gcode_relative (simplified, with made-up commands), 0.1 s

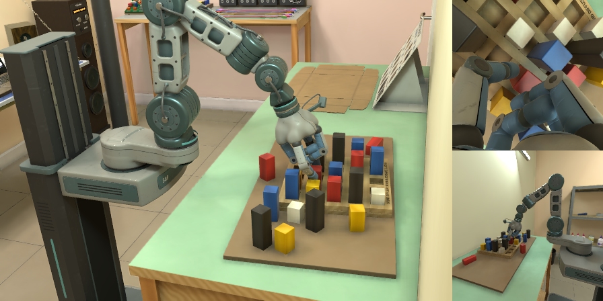R 570 24 939, 37 5 -93, 9 -100 -2, 38, tips 0 -29 158, -16 0 128, 0 29 157, 22 0 96. Base. Camera 803 -1115 1536, -34 84 -42, 94 35 -7

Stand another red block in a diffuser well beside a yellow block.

G91 G1 X0.1 Y0.4 Z0.4 A0.0 B0.0 C0.3 S37.7
